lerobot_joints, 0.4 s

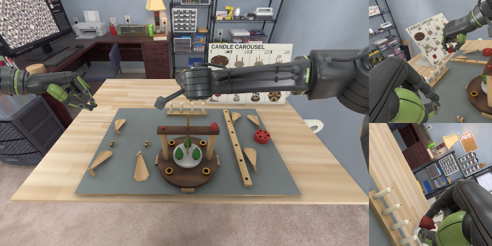R joints 112 18 -109 98 45 -64 68, 603 -13 190, 46 -20 -87, 84 41 35, 6, tips 15 33 124, 16 63 125, 6 45 63, -10 43 56, -22 42 51. L joints 73 74 -55 95 132 -61 -21, 474 267 238, -2 -56 -83, -71 59 -38, 0, tips 15 -40 123, 18 -51 126, 7 -44 68, -10 -41 60, -22 -40 55. Torso joints 424. Base. Head 0 42. Camera 107 2 500, 74 0 -67, 0 -100 0
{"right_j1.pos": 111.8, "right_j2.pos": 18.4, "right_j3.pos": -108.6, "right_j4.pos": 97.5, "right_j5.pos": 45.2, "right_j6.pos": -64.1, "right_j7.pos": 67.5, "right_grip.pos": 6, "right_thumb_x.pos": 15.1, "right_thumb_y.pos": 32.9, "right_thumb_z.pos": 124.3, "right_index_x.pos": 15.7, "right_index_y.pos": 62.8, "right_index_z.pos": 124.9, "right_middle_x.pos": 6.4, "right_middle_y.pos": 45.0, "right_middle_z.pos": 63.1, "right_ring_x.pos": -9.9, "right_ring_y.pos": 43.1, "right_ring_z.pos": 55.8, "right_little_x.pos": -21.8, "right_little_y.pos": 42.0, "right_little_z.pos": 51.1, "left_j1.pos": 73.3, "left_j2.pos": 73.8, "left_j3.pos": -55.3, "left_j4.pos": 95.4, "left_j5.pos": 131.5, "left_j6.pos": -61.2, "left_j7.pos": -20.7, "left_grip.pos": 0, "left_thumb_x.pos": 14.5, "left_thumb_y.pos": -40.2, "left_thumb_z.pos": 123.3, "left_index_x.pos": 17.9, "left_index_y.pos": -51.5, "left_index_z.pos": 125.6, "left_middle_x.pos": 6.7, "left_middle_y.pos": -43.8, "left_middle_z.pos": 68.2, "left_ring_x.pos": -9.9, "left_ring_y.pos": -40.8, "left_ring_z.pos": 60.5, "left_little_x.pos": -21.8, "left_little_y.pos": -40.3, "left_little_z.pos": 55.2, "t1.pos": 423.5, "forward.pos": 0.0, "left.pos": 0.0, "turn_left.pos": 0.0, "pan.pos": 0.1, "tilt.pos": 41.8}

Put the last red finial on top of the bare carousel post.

{"right_j1.pos": 116.1, "right_j2.pos": 12.8, "right_j3.pos": -110.1, "right_j4.pos": 103.8, "right_j5.pos": 41.5, "right_j6.pos": -68.4, "right_j7.pos": 62.9, "right_grip.pos": 0, "right_thumb_x.pos": 15.8, "right_thumb_y.pos": 43.8, "right_thumb_z.pos": 121.0, "right_index_x.pos": 17.1, "right_index_y.pos": 52.6, "right_index_z.pos": 121.7, "right_middle_x.pos": 6.4, "right_middle_y.pos": 45.0, "right_middle_z.pos": 63.0, "right_ring_x.pos": -10.0, "right_ring_y.pos": 43.4, "right_ring_z.pos": 55.5, "right_little_x.pos": -21.5, "right_little_y.pos": 42.1, "right_little_z.pos": 51.3, "left_j1.pos": 73.3, "left_j2.pos": 73.7, "left_j3.pos": -55.3, "left_j4.pos": 95.4, "left_j5.pos": 131.4, "left_j6.pos": -61.2, "left_j7.pos": -20.6, "left_grip.pos": 0, "left_thumb_x.pos": 14.9, "left_thumb_y.pos": -43.3, "left_thumb_z.pos": 122.0, "left_index_x.pos": 18.4, "left_index_y.pos": -48.6, "left_index_z.pos": 124.7, "left_middle_x.pos": 6.7, "left_middle_y.pos": -43.8, "left_middle_z.pos": 68.8, "left_ring_x.pos": -10.0, "left_ring_y.pos": -40.9, "left_ring_z.pos": 61.1, "left_little_x.pos": -21.5, "left_little_y.pos": -40.3, "left_little_z.pos": 55.2, "t1.pos": 423.4, "forward.pos": -0.1, "left.pos": 0.2, "turn_left.pos": 0.0, "pan.pos": 0.1, "tilt.pos": 41.8}
